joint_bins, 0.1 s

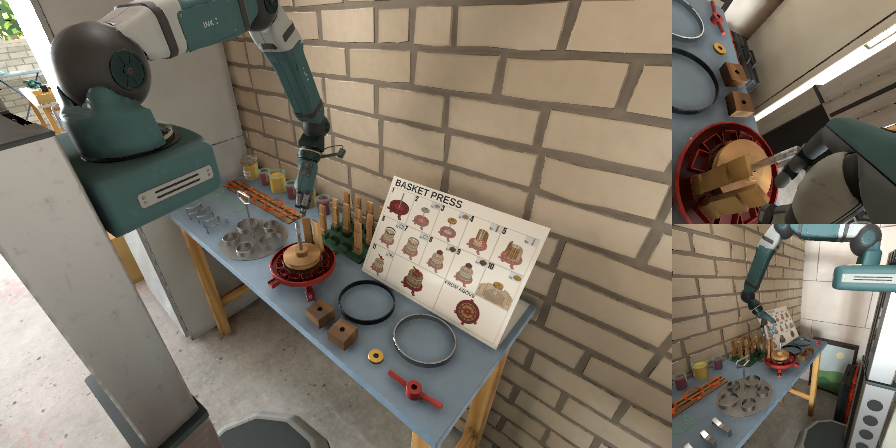R joints -11 73 81 62 162, 468 77 1019, -5 18 -98, -91 -42 -3, 11, tips 15 29 124, 15 65 126, 7 43 71. Torso joints 989. Base. Camera -139 -568 1535, 63 55 -55, 62 -78 -7

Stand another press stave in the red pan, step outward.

129 123 136 112 104 28 128 128 128 128 128 128 128 128 129 128 128 128 128
